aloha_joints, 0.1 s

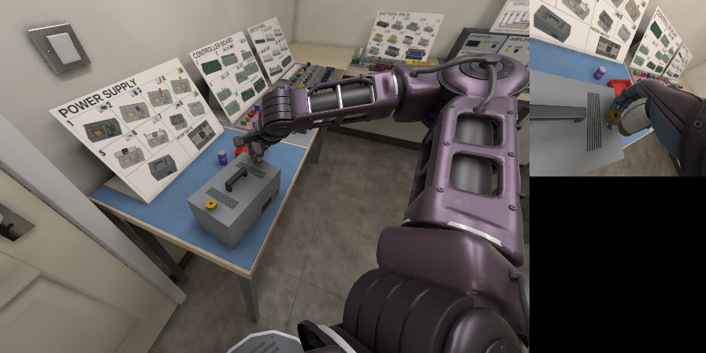R joints 128 61 -129 123 66 -64 76, 482 -236 130, -1 1 -100, 99 -16 -1, 16, tips 13 25 104, 20 54 105, 5 55 105, -8 34 50, -17 33 46. Torso joints 600. Base. Head -31 46. Camera 120 -45 483, 60 -36 -72, -51 -86 0
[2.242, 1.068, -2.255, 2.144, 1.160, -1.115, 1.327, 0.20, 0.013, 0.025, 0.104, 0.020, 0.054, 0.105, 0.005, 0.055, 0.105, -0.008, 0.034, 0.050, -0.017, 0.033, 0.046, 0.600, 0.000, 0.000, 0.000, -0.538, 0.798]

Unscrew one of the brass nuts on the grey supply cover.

[2.180, 1.192, -2.176, 2.052, 1.392, -0.891, 0.613, 0.02, 0.014, 0.039, 0.100, 0.019, 0.047, 0.103, 0.005, 0.050, 0.103, -0.008, 0.034, 0.049, -0.017, 0.033, 0.044, 0.601, 0.000, 0.000, 0.000, -0.537, 0.798]
